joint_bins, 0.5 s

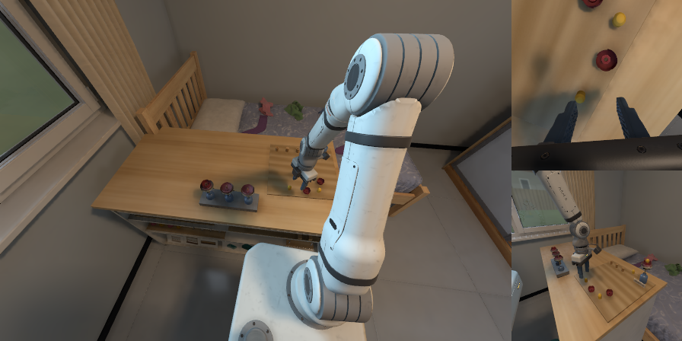R joints -7 27 128 1 25 60, 464 48 99, 0 0 -100, -81 -59 0, 50. Torso joints 533. Base. Camera -3 163 757, 60 11 -79, 17 -98 0

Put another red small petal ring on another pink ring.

150 150 123 128 112 107 116 128 128 128 128
